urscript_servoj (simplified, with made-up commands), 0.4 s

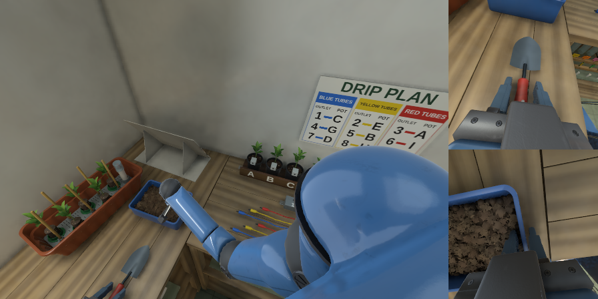R joints -7 17 84 -9 -97 64, 556 -190 49, 9 -15 -99, -85 -52 0, 24. L joints 16 -9 97 52 -77 -83, 452 147 29, 41 -68 -61, -86 -52 0, 44. Torso joints 716. Base. Camera 95 -51 847, 57 -46 -68, -62 -78 0
right: servoj([-0.1271, 0.2964, 1.4694, -0.1606, -1.6959, 1.1198])
right: rq_move(191)
left: servoj([0.2838, -0.1647, 1.6923, 0.9029, -1.3401, -1.4460])
left: rq_move(136)
set_torso([0.716])
set_base([0.000, 0.000, 0.0000])

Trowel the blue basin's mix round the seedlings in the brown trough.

right: servoj([-0.1226, 0.2950, 1.4266, -0.1591, -1.6488, 1.1225])
left: servoj([0.2618, -0.1567, 1.6568, 0.9060, -1.3049, -1.4541])
